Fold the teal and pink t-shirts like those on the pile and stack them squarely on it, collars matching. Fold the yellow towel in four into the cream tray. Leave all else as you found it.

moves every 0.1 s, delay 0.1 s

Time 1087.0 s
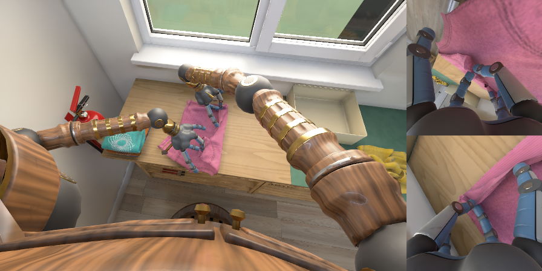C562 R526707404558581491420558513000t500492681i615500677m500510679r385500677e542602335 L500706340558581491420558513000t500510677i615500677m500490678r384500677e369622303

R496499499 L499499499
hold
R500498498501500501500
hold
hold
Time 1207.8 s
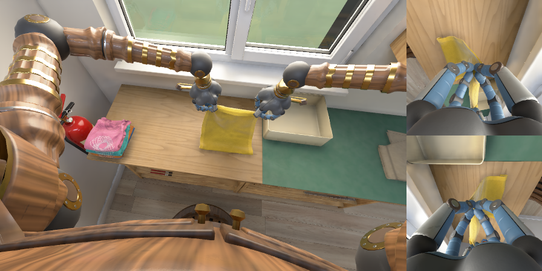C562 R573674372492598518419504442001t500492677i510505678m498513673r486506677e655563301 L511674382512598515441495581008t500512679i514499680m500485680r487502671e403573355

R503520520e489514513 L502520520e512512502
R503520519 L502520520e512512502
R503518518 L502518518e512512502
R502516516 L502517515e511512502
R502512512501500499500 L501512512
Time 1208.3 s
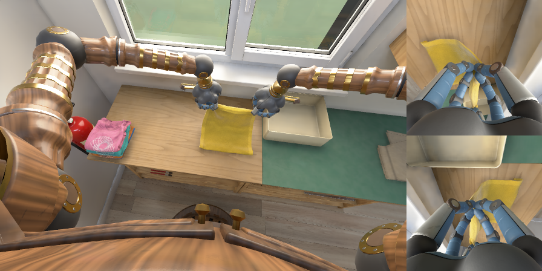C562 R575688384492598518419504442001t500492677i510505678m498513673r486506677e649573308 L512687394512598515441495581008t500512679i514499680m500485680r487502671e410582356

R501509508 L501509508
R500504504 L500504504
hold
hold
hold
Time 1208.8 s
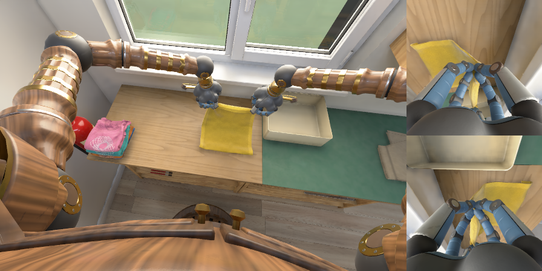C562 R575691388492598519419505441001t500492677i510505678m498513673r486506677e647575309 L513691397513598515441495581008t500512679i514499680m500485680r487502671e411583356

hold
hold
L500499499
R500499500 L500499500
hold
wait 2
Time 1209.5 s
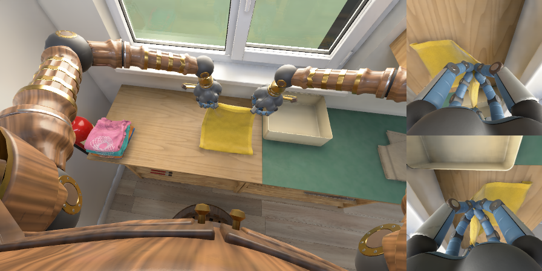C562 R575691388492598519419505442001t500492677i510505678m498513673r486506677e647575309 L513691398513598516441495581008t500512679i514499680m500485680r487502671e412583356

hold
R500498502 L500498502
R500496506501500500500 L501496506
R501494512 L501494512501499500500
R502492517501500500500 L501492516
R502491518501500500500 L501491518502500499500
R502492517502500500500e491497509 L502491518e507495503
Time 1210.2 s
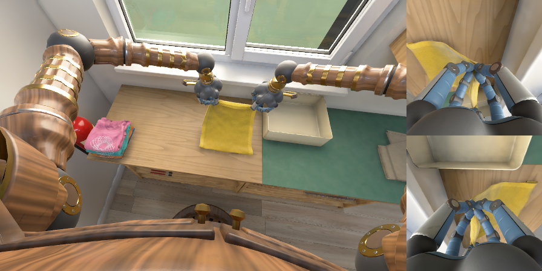C562 R576688395492598520419505442001t500492677i510505678m498513673r486506677e645574311 L514688404513598517440494580008t500512679i514499680m500485680r487502671e413582357

R501492517e492497508 L502492517
R502491517 L501492517502500500500
R502493513501500499500 L500493513
R500495508 L500495508
R499497503 L500497503
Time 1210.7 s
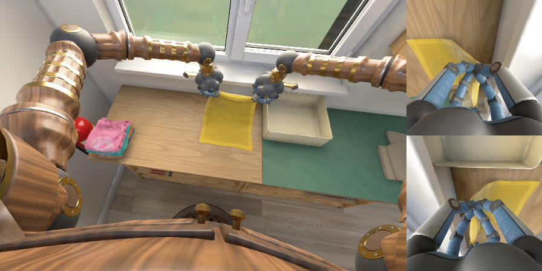C562 R577685404493597521419507441001t500492677i510505678m498513673r486506677e642573314 L515685413513597519441493580008t500512679i514499680m500485680r487502671e416580358

R499498500501501500500
hold
hold
hold
hold
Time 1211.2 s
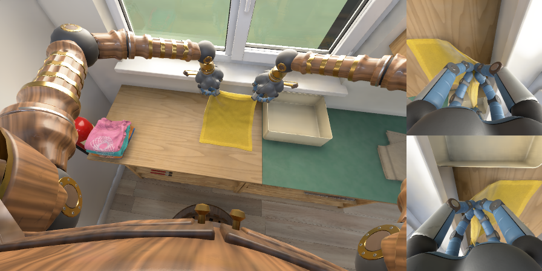C562 R577685404493597522419507442001t500492677i510505678m498513673r486506677e642573314 L515685414513597519441492580008t500512679i514499680m500485680r487502671e417580358

hold
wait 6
R499506498 L499505499
R499513497499499500500 L498512498
R498516495 L497516495499500500500
R497515492499500500500 L497517492498500500500
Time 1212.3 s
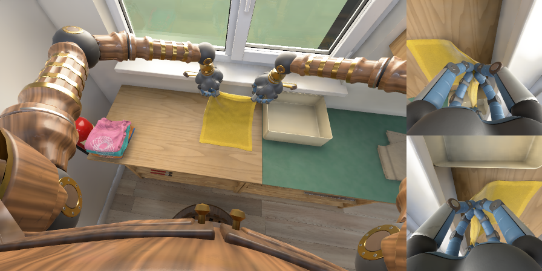C562 R577688404493597521419507442001t500492677i510505678m498513673r486506677e642575314 L515687414513597519441492580008t500512679i514499680m500485680r487502671e417582358

R496513485497500500500e497508501 L496513485497500500500
R496508479495500501500e499504500 L494508479495500501500
R496505474494500501500e501504498 L493506473494500501500
R495505470494500501500e502505497 L493506470494500501500
R494507470494500501500e501506498 L493507471494500501500
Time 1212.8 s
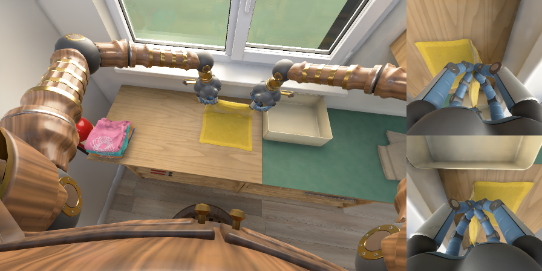C562 R575695393491599514419501441001t500492677i510505678m498513673r486506677e643578312 L512695403512599510441499581008t500512679i514499680m500485680r487502671e414587356

R495508472494499501500e500506499 L494508473494500501500
R495510474493499501500 L494510474494500501500
R495512475493500501500 L494512475494501501500e501506499
R495514476494500500500r531494477 L495513476493501501500e503508499
R496514476494500501500 L496514477493500501500e504512498
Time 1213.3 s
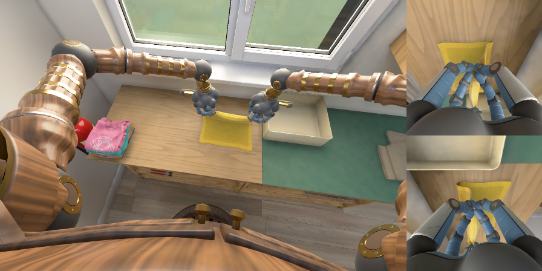C562 R572700380489599503420493441001t500492677i510506678m498513673r486506677e644581311 L510700390510599501441506581008t500512679i514499680m500485680r487502671e412589355

R496515478494500501500 L496516478494500501500
R497517479495499500500 L496517479495500501500
R496519480495499500500 L496518480495500501500
R497520482495500501500e494515501 L496520481496500501500
R497519484496500501500e494514501 L496520484496500501500
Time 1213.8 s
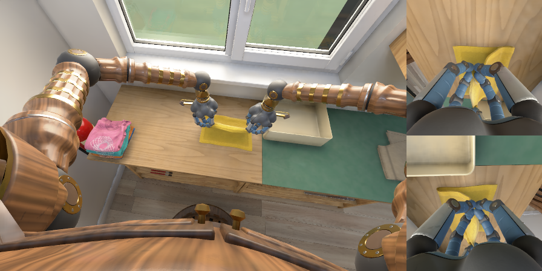C562 R570710368488599493420486441001t500492677i510506678m498513673r486506677e643587310 L508709378509599489441514580008t500512679i514499680m500485680r488502671e412596353

R497518486497500500500e494514501 L497519486496500500500
R499515490497500500500e494513501 L498515490497500500500
R499511492e495510501 L498511492
R499506495499500500500 L499505496499500500500
hold
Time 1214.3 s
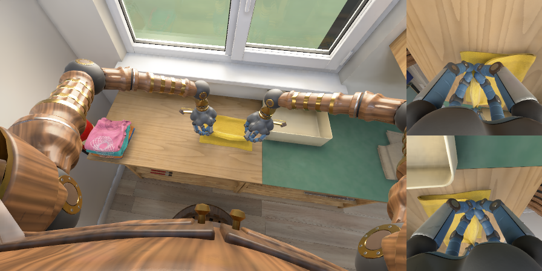C562 R569719361487598487420482442001t500492677i510506678m498513673r486506677e641593309 L507719371508598484441518579008t500512679i514499680m500485680r488502671e413602351

hold
hold
R500499496 L498499497
R499499493 L498500495
R499500489 L497501492
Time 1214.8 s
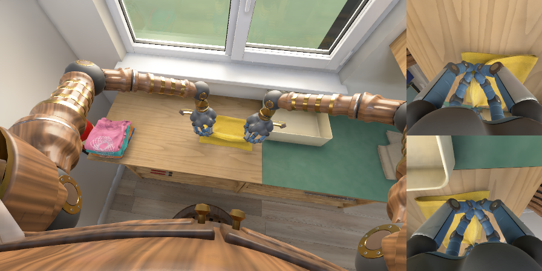C562 R569720360487598486420482443001t500492677i510506678m498513673r486506677e642593309 L507719370508598483441518579008t500512679i514499680m500485680r488502671e413602351

R499500487 L496501491
R498501489 L497501492
R498502492 L498502494
R500504495 L498504497
R500505498 L498506498
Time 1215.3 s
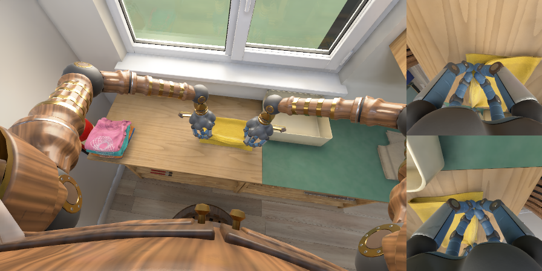C562 R569721355487598487420482442001t500492677i510506678m498513673r486506677e643594307 L506721367508598483441518579008t500512679i514499680m500485680r488502671e412604350

R500508499 L499508499
R500510498 L499509499e507503501
R500508498 L499507499e507501502
R500505499 L499505500e505504500
R500503499
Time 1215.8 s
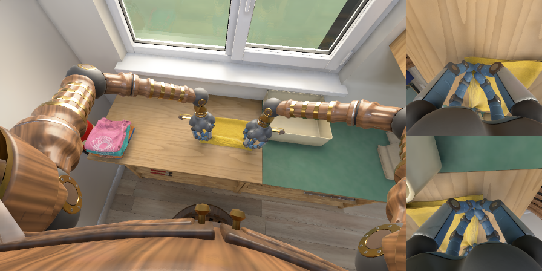C562 R569725355487598486420482443001t500492677i510506678m498513673r486506677e642597307 L505725367508598483441519579008t500512679i514499680m500485680r488502671e413605350

hold
hold
hold
R501499497 L498500497
R501500495 L498500494
R502500494 L498500493
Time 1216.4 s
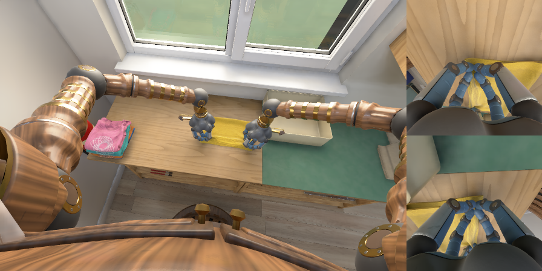C562 R569726355487598487420482443001t500492677i510506678m498513673r486506677e642598307 L505726366508598483442518579008t500512679i514499680m500485680r488502671e413606349

R502500494e500499501 L497500494
L498500496
L498499498
L498499499
hold
Rt500522484i467496474m502477484r530496478 Lt500475482i461501471m500539471
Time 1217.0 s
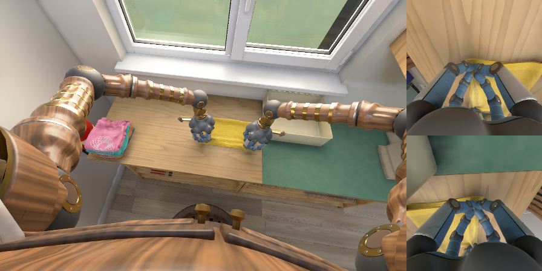C562 R569726353487598487420482443001t500492677i510506678m498513673r486506677e643597306 L505725364508598483442518579008t500512679i514499680m500485680r488502671e412606349

Rt500511491i479496484m502487491r519496486 Lt500485489i474501481m500527481r509498494
Rt500490499i506496497m502507501r497496497 Lt500507497i501501494m500501494r491498503
Rt500476502i522496500m502521505r480496502 Lt500515498i520501498m500482498r478498507
Rt500479501i527495503m502525507r477496504 Lt500521501i522501500m500479500r476498509
Rt500482502m501519505r480497505 Lt500520502i521500502m500480502r480499506
Rt500492501i509499502m500507502r492498502 Lt500509501i509500501m500491501r491500502
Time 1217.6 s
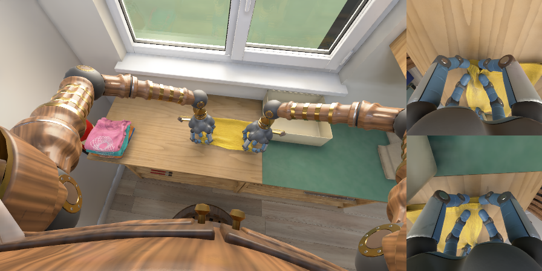C562 R569726353487598486420482443044t500469678i531501678m500533678r468501678e643597306 L505726365508598483441518579043t500531678i532500678m500468678r467500678e412606349

Rr498499500 Li502500500m500498500r499500500
Rt500499500m500499500 Li499500501
Rt500501500 Lr502500500
R500498499 Lm500501500
L500498499
R499498499
R499497499 L499497499
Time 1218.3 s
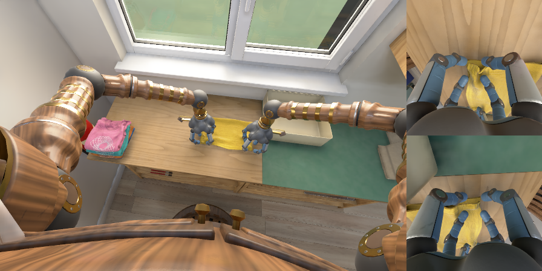C562 R570725353487598486420482442052t500465679i536500679m500536679r464500678e643596306 L505725364508598483441518579053t500536678i536500679m500464678r464500679e412605349

L499497499
R500497499 L499497499
R499496499 L500496499
R499495499 L500495499
R500494499 L499495499
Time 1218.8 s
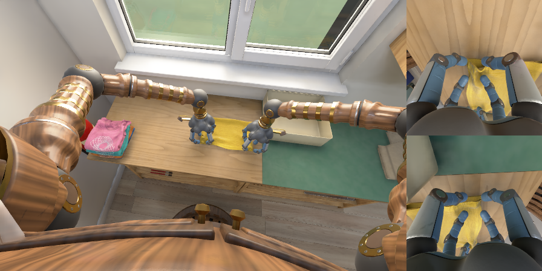C562 R569724353487598486420482442052t500465679i536500679m500536679r464500678e644595306 L505724365508598483441518579053t500536678i536500679m500464678r464500679e411604349

R500493499 L499493499
R499491499 L499491499
R499487499 L500488498
R500484499 L500484498
R500481499e502488502 L499480499e500488505
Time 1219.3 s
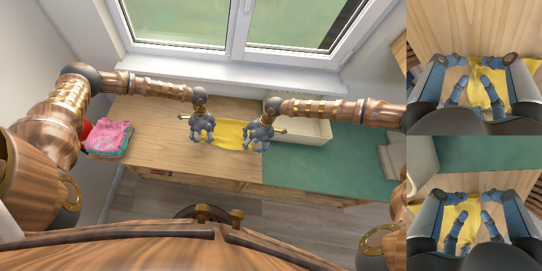C562 R569720353487598487420482443052t500465679i536500679m500536679r464500678e645593306 L505720364508598483441518579053t500536678i536500679m500464678r464500679e410603350

R499478498e502486503 L500478499
R499478499e503488501 L500478499500501500500
R499480499e502490501 L499480499
R500484499e501491502 L499485499
R500489499 L500489499
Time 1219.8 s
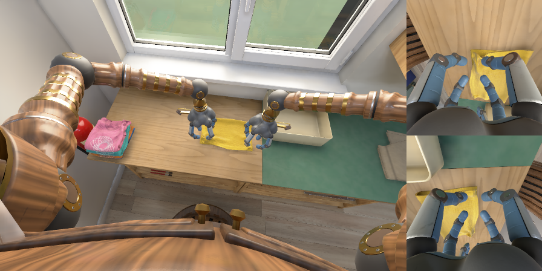C562 R569708353487598487420482442052t500465679i536500679m500536679r464500678e648585306 L505708364508598483442518579053t500536678i536500679m500464678r464500679e407595352

R499494499
hold
hold
L499499499
R499500500 L499499499500499500500
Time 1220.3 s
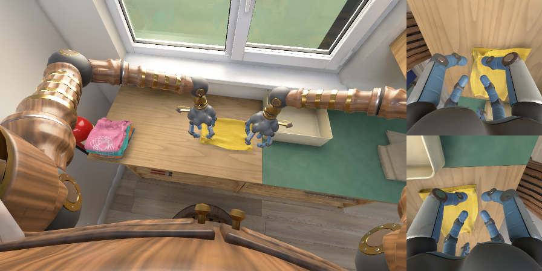C562 R569706353487598486420482443052t500465679i536500679m500536679r464500678e648584306 L505706364508598483442518579053t500536678i536500679m500464678r464500679e407594352

R497499505 L499499498501496500500
R495499512500500499500 L498499496501493500500
R491499519 L497500495501489500500
R488499524500499498500 L497500495501486501500
R486498526500499497500 L497500495501484501500
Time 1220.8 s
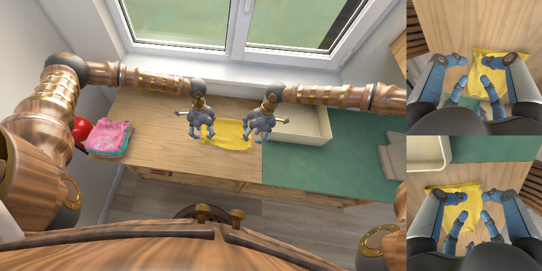C562 R567706360488598486420482442052t500465679i536500679m500536679r464500678e645585309 L504706363509599486432517571053t500536678i536500679m500464678r464500679e404595351

R483498528501500497500e473502524 L497500494502483500500
R482498528501500497500e471501524 L497500494502482500500
R481498527501500497500e471503522 L498500495501482501500
R481499525501500498500e471505520 L498500496501482501500
R480499524501500498500e470504519 L499500496502482501500
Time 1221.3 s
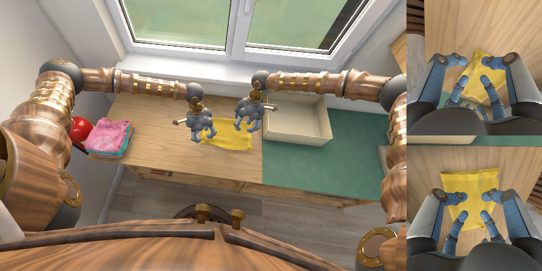C562 R558706376494599486420487442052t500465679i536500679m500536679r464500678e631586321 L503706361512599492412514544053t500536678i536500679m500464678r464500679e400598347

R479499522501500497500e468504519 L499501497502482501500
R477499520501500497500e467506518 L499501497502482501500
R476499518501500498500e468504516 L499501498502482500500
R476499516501500498500 L500501498502482500500
R475499513501500497500 L501501498501482501500
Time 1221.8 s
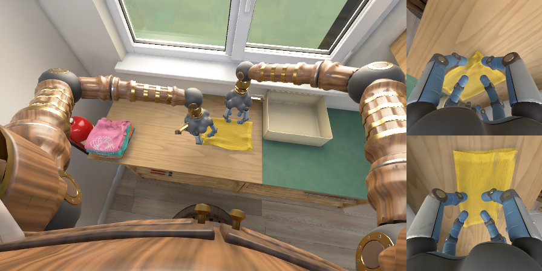C562 R546706388498599486419490442052t500465679i536500679m500536679r464500678e615587331 L503707361512599499401512511053t500536678i536500679m500464678r464500679e397603343

R475499511501499497500 L500502498501482501500
R474500510501499498500 L500503499501483500500e501511495
R472503509501500498500 L501504500500484500500
R471507508501500498500e461508510 L502506501499484500500
R470510507500500498500e458509508 L502509502498483500500
